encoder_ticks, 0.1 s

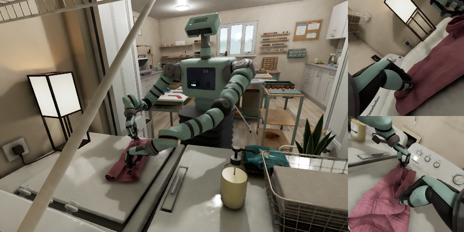R joints 26 34 -16 105 74 -84 40, 494 -167 71, -4 31 -95, 93 36 8, 0, tips 11 34 105, 18 41 105, 2 41 106. L joints 64 10 -37 34 102 -42 -46, 655 -26 48, 23 -33 -92, -52 76 -40, 0, tips 13 -34 105, 19 -42 105, 4 -40 106. Torso joints 344. Base. Camera 1015 464 470, -76 -55 -35, -57 82 -6
2342,2435,1870,3248,2887,1096,2508,0,11,34,105,18,41,105,2,41,106,2771,2161,1632,2434,3207,1568,1526,0,13,-34,105,19,-42,105,4,-40,106,344,0,0,2048

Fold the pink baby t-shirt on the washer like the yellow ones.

2332,2434,1884,3227,2910,1122,2477,0,15,61,93,16,24,97,4,32,100,2768,2149,1653,2416,3225,1570,1478,0,16,-61,93,16,-26,98,4,-30,100,344,0,0,2048
